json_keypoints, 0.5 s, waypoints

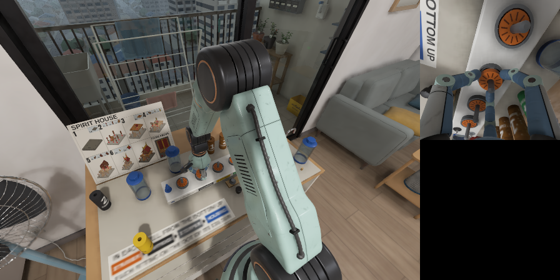R 423 -82 74, 1 0 -100, 95 -32 1, 41, tips 0 -27 146, 24 15 146, -26 15 146. Base. Camera 35 161 749, 56 -43 -71, -61 -79 0
{"arm": {"points": [422.3, -81.5, 194.4, 394.1, -72.0, 74.1, 452.2, -91.7, 74.6], "thumb": [0.0, -27.4, 145.5], "index": [23.8, 14.9, 145.9], "middle": [-26.3, 15.4, 146.2]}, "base": [0.0, 0.0, 0.000]}

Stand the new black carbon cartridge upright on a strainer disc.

{"arm": {"points": [428.7, -64.1, 247.6, 390.7, -51.3, 127.3, 468.5, -77.7, 127.9], "thumb": [0.0, -38.4, 146.5], "index": [33.8, 19.9, 145.9], "middle": [-34.3, 19.9, 146.1]}, "base": [-0.2, 0.0, 0.000]}
